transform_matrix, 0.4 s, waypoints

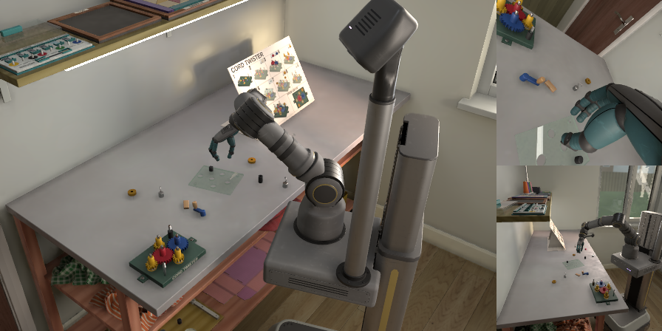R 427 -208 138, 0 0 -100, 87 49 0, 26, tips 12 20 105, 20 59 105, 5 59 106. Base. Camera -91 1171 1110, 25 -79 -57, -95 -30 0
matrix: -0.486 0.874 0.000 0.427 0.874 0.486 0.001 -0.208 0.001 0.000 -1.000 0.138; gripper: 0.026; thumb: 0.012 0.020 0.105; index: 0.020 0.059 0.105; middle: 0.005 0.059 0.106
base: 0.000 0.000 0.000

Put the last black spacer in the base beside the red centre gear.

matrix: -0.486 0.874 0.000 0.427 0.874 0.486 0.001 -0.208 0.001 0.000 -1.000 0.086; thumb: 0.013 0.020 0.105
